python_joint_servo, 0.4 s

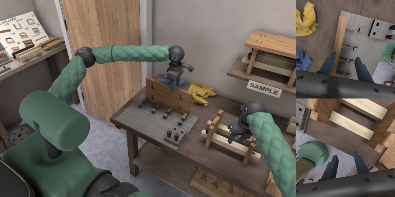R joints -34 102 47 118 108 -88 -2, 616 -477 197, 6 13 -99, 63 -78 -6, 40. L joints 104 20 -90 88 104 -92 -21, 801 -69 218, 0 -6 -100, -100 0 0, 50. Torso joints 501. Base. Camera -152 -512 989, 64 42 -64, 55 -84 0
right.servo_j([-0.602, 1.788, 0.817, 2.053, 1.880, -1.533, -0.037])
right.gripper.move(0.040)
left.servo_j([1.814, 0.353, -1.562, 1.535, 1.814, -1.614, -0.374])
left.gripper.move(0.050)
torso.move(0.501)
base.move(0.000, 0.000, 0.000)

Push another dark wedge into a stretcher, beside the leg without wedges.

right.servo_j([-0.657, 1.827, 0.838, 2.163, 1.920, -1.411, -0.219])
left.servo_j([1.823, 0.408, -1.589, 1.515, 1.792, -1.659, -0.448])
